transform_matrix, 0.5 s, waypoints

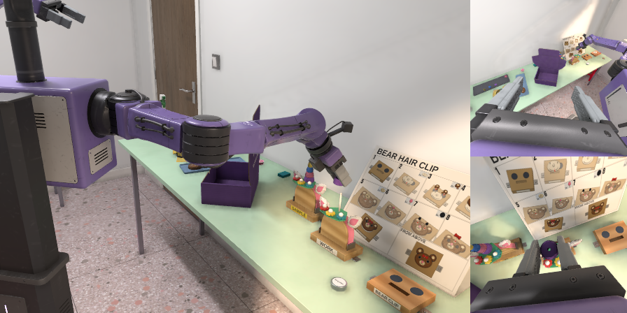R 249 -784 222, 34 -50 -79, -84 -55 -1, 34. L 438 110 638, 17 -87 -47, -98 -12 -15, 94. Base. Camera -794 -682 647, 92 18 -34, 19 -98 0
right matrix: 0.428 -0.836 0.343 0.249 -0.668 -0.548 -0.504 -0.784 0.609 -0.013 -0.793 0.222; gripper: 0.034
left matrix: -0.073 -0.982 0.174 0.438 -0.486 -0.117 -0.866 0.110 0.871 -0.148 -0.468 0.638; gripper: 0.094
base: 0.000 0.000 0.000

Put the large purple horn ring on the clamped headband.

right matrix: 0.432 -0.837 0.337 0.247 -0.660 -0.547 -0.515 -0.791 0.615 0.000 -0.789 0.197; gripper: 0.033
left matrix: -0.073 -0.982 0.174 0.437 -0.485 -0.117 -0.867 0.111 0.871 -0.147 -0.468 0.638
base: 0.000 0.000 0.001
